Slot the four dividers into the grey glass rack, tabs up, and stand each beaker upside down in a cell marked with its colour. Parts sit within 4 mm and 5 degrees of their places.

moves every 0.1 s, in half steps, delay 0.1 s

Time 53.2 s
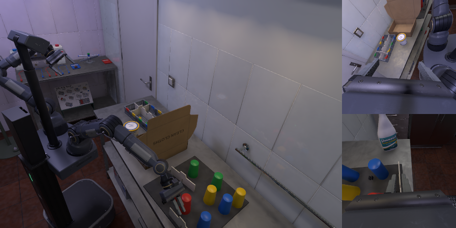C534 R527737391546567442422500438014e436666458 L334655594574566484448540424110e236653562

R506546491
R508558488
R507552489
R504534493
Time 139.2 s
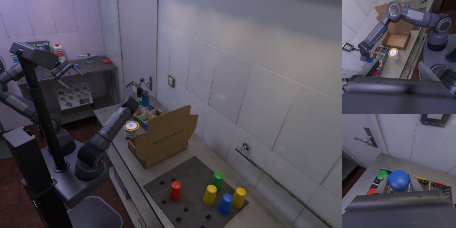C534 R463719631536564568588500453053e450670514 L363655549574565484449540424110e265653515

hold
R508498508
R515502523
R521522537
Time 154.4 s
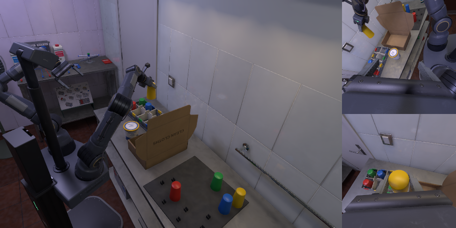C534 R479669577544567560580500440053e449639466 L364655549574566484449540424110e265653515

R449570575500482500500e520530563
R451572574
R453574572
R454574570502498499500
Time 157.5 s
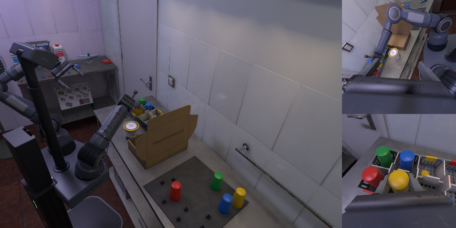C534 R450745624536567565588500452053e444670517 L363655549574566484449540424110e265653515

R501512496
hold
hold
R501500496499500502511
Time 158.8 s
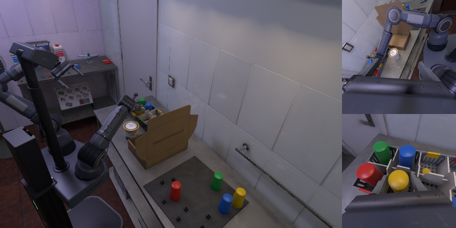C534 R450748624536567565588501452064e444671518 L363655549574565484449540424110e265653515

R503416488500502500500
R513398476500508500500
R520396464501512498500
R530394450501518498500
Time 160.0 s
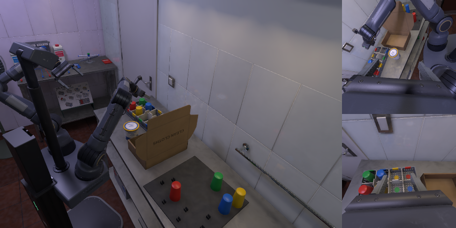C534 R469698592559565549563500423064e445644488 L363655549574565484449540424110e265653515

R556448401501532498500
R556450401501534496500
R554452401501534496500
R554452401501534498500
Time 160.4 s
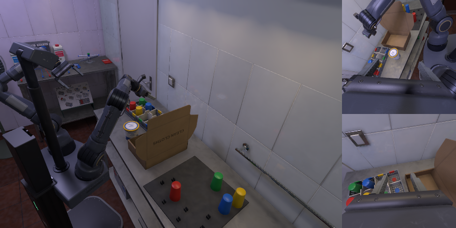C534 R481687572570563534544500410064e443638475 L364655549574565484449540424110e265653515

R554450399501534498500
R554450401501532498500
R554450399501532498500
R554450399501530498500
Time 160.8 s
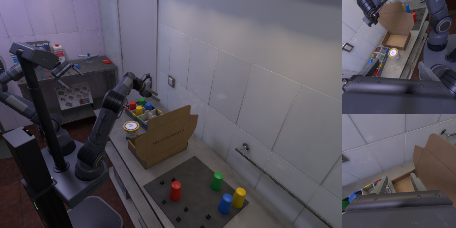C534 R492678552577562517521500402064e441634464 L363655549574565484449540424110e265653515

R552450400499528498500
R552450398499526498500
R551450402501526498500
R550452408501522498500
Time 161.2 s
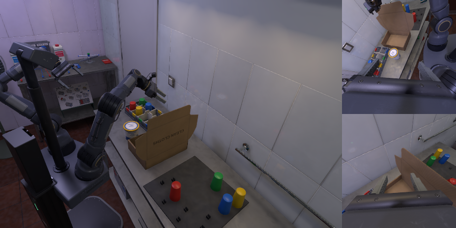C534 R503668532579561501502500400064e439633455 L364655548574566484449540424110e265653515

R542458420499518498500
R531470440499512498500
R519482462501508498500
R507492481
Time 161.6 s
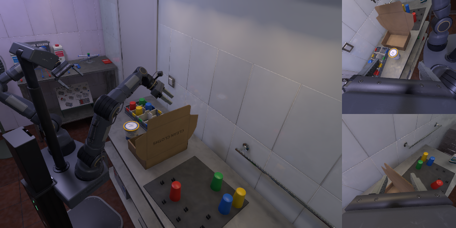C534 R512659515580560491488500401064e437632448 L364655548574566484449540424110e265653515

R502496494
hold
hold
hold
hold
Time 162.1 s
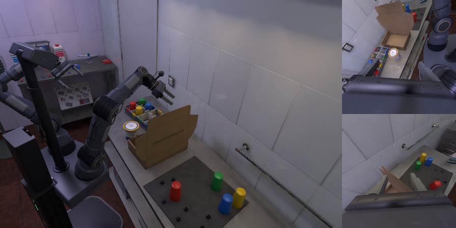C534 R513658513580560490487500401064e437632447 L364655548574566484449540424110e265653515

R498500499
hold
R498500499
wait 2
B499496500
B495485500
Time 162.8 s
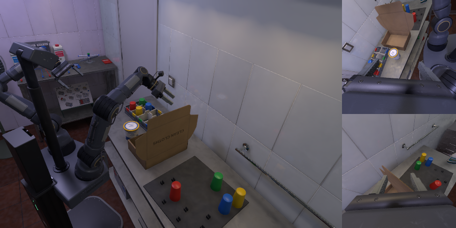C534 R513658513580560490487500401064e437632447 L364655548574566484449540424110e265653515

B490471499
B487464499
B488467499
B493482500
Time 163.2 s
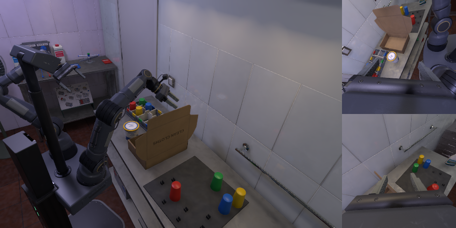C534 R519658505580559489486500401064e443632438 L369655540574565484449540424110e271653507

hold
R491498512498500499500
R494498507
hold
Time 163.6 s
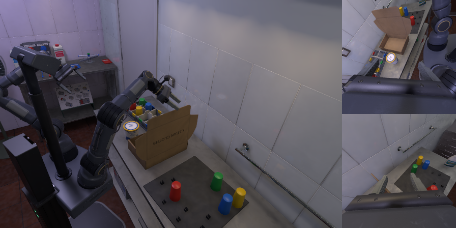C534 R521658501580560489487500401064e445632435 L372655536574565484449540424110e274653503

hold
hold
hold
R506504491
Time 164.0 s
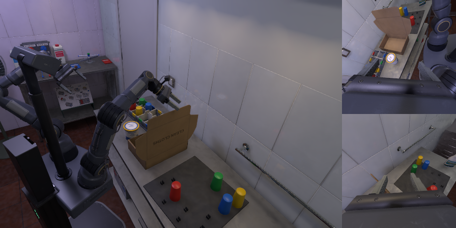C534 R521658500580560489486500401064e445632435 L372655536574566484449540424110e274653503

R519512482
R539524465500502500500
R554532453500504500500
R571542438499506502500
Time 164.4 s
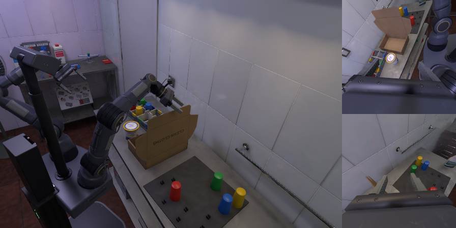C534 R527662496580560488486500401064e445632433 L372655536574566484449540424110e274653503

R576546434501506502500
R576546434502506501500
R576546434500506500500
R576548434499506502500
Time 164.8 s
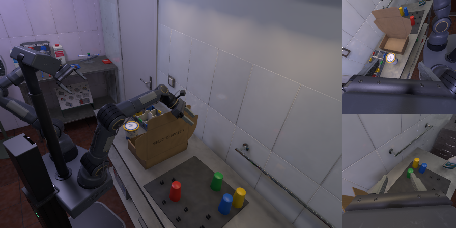C534 R543671483578560485481500402064e446633432 L372655536574566484449540424110e274653503

R577548432501508502500
R577546432502508501500
R576546434500508500500
R577546432500508500500
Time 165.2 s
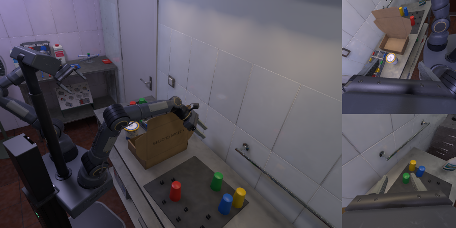C534 R559681469577562481476500403064e451634434 L372655536574566484449540424110e274653503

R577548432499508502500
R576546434501508502500
R575548435502508501500
R574550433500508500500
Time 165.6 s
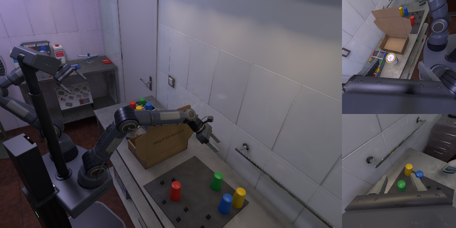C534 R574690457574563477471500404064e460639437 L372655536574566484449540424110e274653503

R574552435500506500500
R571556438500506500500
R568560440500506500500
R566568441500506500500
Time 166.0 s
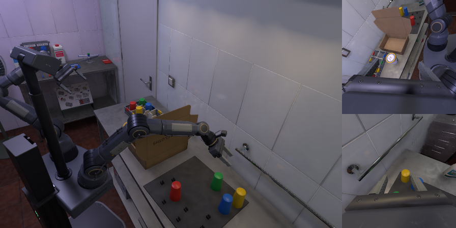C534 R591704442572563473465500406064e473649439 L372655536574566484449540424110e274653503

R562572446502506501500
R554580453502506501500
R546586459500506500500
R533586472
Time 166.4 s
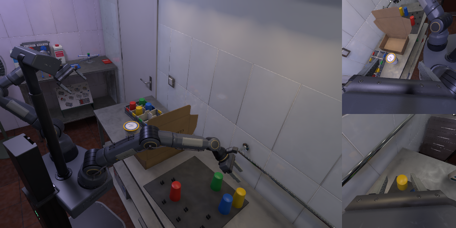C534 R604720431571564470461500408064e485664438 L372655536574566484449540424110e274653503

R520584480500502500500
R506560491
R499538498
R498514501
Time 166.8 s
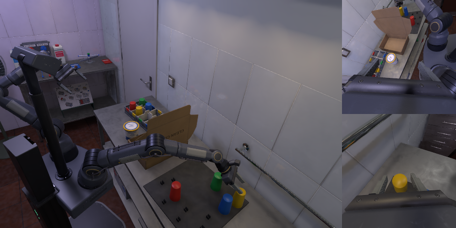C534 R608735428570564469460500408064e492675438 L372655535574566484449540424110e274653503

hold
hold
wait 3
R496496499
hold
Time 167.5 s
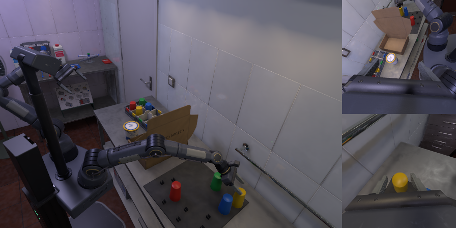C534 R608737428570564469460500408064e492676438 L372655536574566484449540424110e274653503

R496496499
hold
hold
R501508498
R503520497
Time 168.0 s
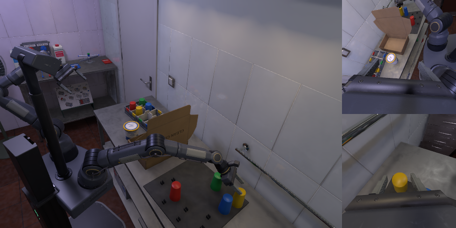C534 R608737428570564469460500408064e492676438 L372655536574566484449540424110e274653503

R508536494
R510544492
R510542492
R507528496
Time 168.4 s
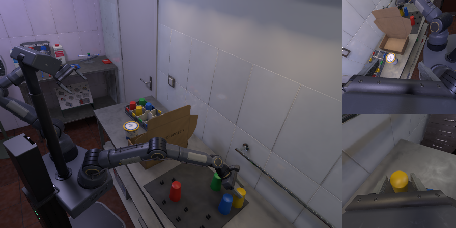C534 R610745427570565469460500408064e495681438 L372655536574566484449540424110e274653503

R503512497
hold
R496498499
hold
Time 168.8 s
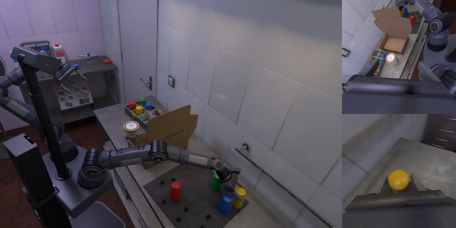C534 R611748426570564469460500409064e496685438 L372655536574566484449540424110e274653503

hold
R498496499500500500497
hold
hold
R498498499500500500497
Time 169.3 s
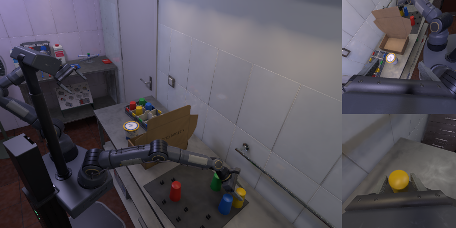C534 R611748426570564469460500408063e496685438 L372655536574566484449540424110e274653503

R498498499500500500497
hold
R496498499500500500497
hold
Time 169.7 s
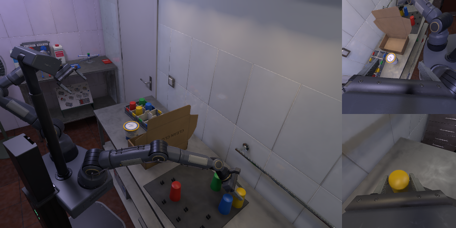C534 R611748426570565469460500408058e496685438 L372655536574566484449540424110e274653503

R498496499501500498497
hold
R498496499500500500497
hold
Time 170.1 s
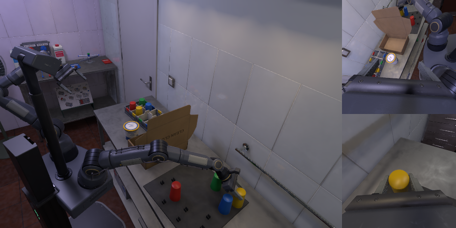C534 R611748426570564469460500408054e496685438 L372655536574566484449540424110e274653503

R498494499
R498484501
R496468501
R494440509
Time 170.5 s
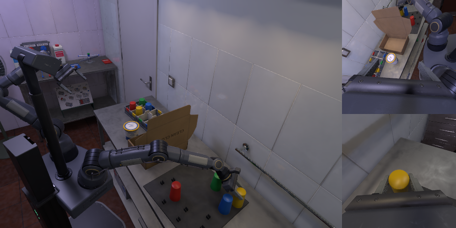C534 R611747426570564469460500409053e496685438 L372655536574566484448540424110e274653503

R489416518
R478402534e476440518
R470402548e470434525
R465398559500502500500
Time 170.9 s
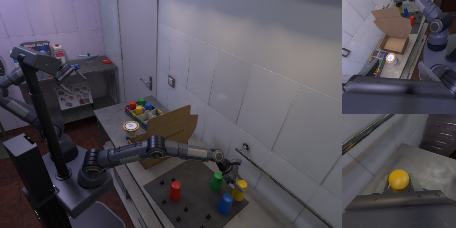C534 R610735429570564469460500408053e492676439 L372655535574566484448540424110e274653503

R463404558
R461404560500504500500
R460406562
R460408562500504500500
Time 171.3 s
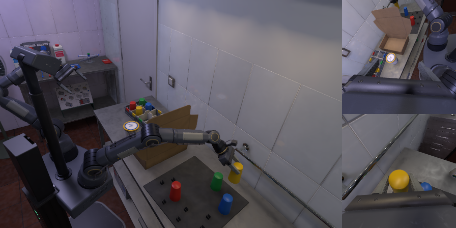C534 R602712442569564468458500409053e486664444 L372655536574566484448540424110e274653503

R459410561
R456412563500504500500
R456412563
R456412565
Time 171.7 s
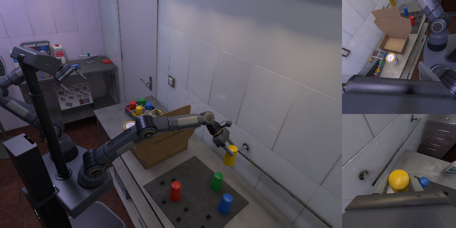C534 R594694455569564466456500410053e480657449 L372655536574566484449540424110e274653503

R453412568
R453418568500494500500
R452422572500486500500
R452424572500480500500
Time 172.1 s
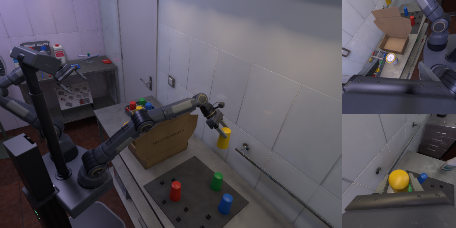C534 R586678468569565466456500410053e475653455 L372655536574566484449540424110e274653503

R448424577501476498500
R448430579501474498500
R443434580500472500500
R442438584500470500500
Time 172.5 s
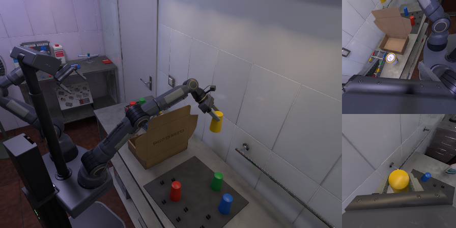C534 R574661486574564479472500404053e469648457 L372655536574566484449540424110e274653503

R440442585500468500500
R437448587500466500500
R435454588500466500500e473486515
R431462593500464500500e473486515
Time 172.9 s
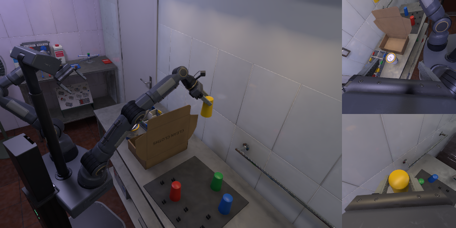C534 R562649504577564496495500400053e464644459 L372655536574566484449540424110e274653503

R430468597500462500500e475490514
R429478595500462500500
R427486594502462501500
R426496596502462501500
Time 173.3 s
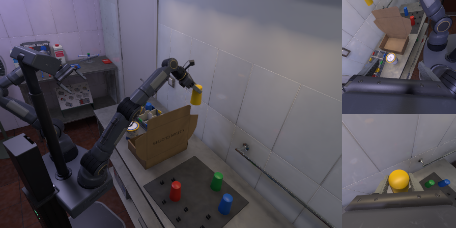C534 R549643522575564513518499402053e459642462 L372655536574566484449540424110e274653503

R426504596500462500500
R427516594500464500500
R427524594502466501500
R425532594502466501500
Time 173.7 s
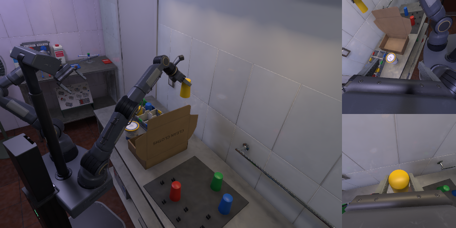C534 R533644544568564535546499411053e456641464 L372655536574566484449540424110e274653503

R430538589500468500500
R434546584500470500500
R434552584500472500500
R437554578500482500500
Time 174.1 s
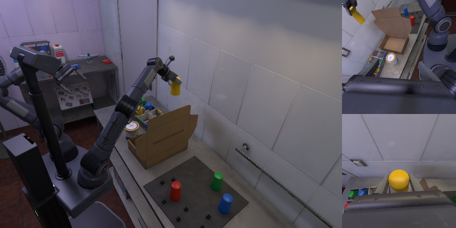C534 R518652564558564550565500424053e456641467 L372655536574566484449540424110e274653503

R437560578502490501500
R442566576502494501500e484512545
R445568572500494500500
R448572571
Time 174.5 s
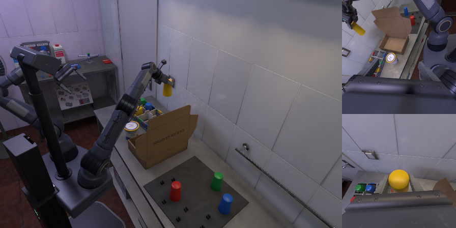C534 R505665581553564555572500431053e454644474 L372655536574566484449540424110e274653503

R450576569500496500500
R451580567
R454580564502496501500
R456584563
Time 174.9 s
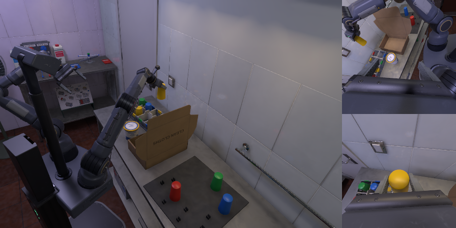C534 R496679594551565557574500433053e451649485 L372655536574566484449540424110e274653503

R459584559500498500500
R460588556500498500500
R463590554
R471588544
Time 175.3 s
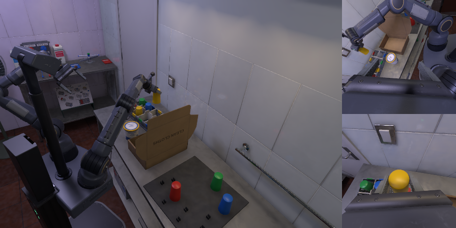C534 R487697608550565557575500434053e448658497 L372655536574566484449540424110e274653503

R476582535500498500500
R484562521
R494538509
R498516499
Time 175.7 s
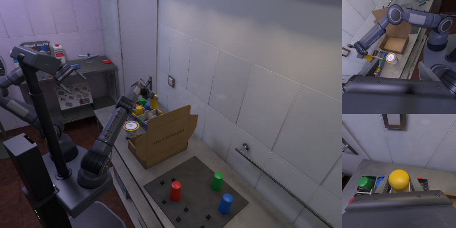C534 R480716617550565558576500435053e445666506 L372655536574566484449540424110e274653503

hold
R501498496
hold
hold
hold
